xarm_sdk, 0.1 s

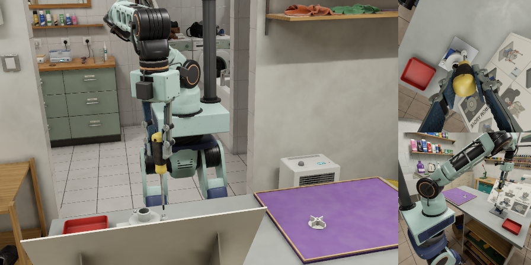R 591 -159 293, 0 0 -100, 68 73 0, 30. Base. Camera 1452 -252 636, -92 20 -34, 22 97 -2
arm.set_servo_cartesian([591.0, -159.2, 292.7, 179.7, 0.1, 137.2])
arm.set_gripper_position(188)
base.move(0.0, 0.0, 0.0)

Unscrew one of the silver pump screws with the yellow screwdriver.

arm.set_servo_cartesian([590.5, -161.4, 298.7, 179.7, 0.1, 113.2])
arm.set_gripper_position(0)
base.move(-0.1, 0.0, 0.0)
